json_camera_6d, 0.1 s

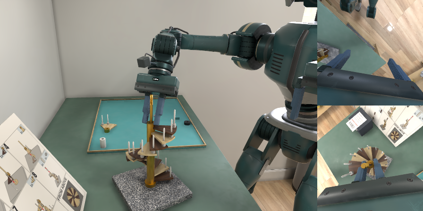R -20 39 638, -17 98 -13, -95 -13 28, 21. L 349 36 502, -2 93 37, 62 30 -72, 110. Base. Camera 504, 2 -93 -37
{"right": {"position": [-0.020, 0.039, 0.638], "rotation": [-0.260, -0.173, -0.950, -0.950, -0.132, 0.284], "gripper": 0.021}, "left": {"position": [0.349, 0.036, 0.502], "rotation": [0.781, -0.215, 0.587, 0.625, 0.300, -0.721], "gripper": 0.110}, "base": [0.000, 0.000, 0.000]}

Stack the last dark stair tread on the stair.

{"right": {"position": [-0.022, 0.041, 0.639], "rotation": [-0.259, -0.168, -0.951, -0.949, -0.137, 0.283], "gripper": 0.000}, "left": {"position": [0.348, 0.036, 0.501], "rotation": [0.780, -0.215, 0.587, 0.625, 0.300, -0.721], "gripper": 0.110}, "base": [0.000, 0.000, 0.000]}
